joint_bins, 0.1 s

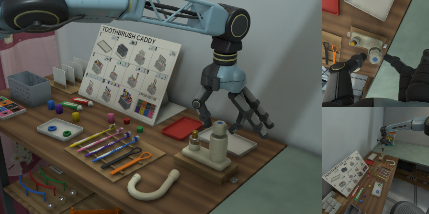R joints 41 66 56 65 127 -73 -119, 881 -228 162, 0 0 -100, 65 -76 0, 48, tips 0 -37 176, 30 125 157, 0 34 178, -30 125 157. Torso joints 549. Camera 347 -1058 683, 36 83 -44, 92 -40 0

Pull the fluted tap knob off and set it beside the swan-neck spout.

128 128 128 128 128 128 128 76 128 129 128 128 128 128 128 126 128 128 128 128 128
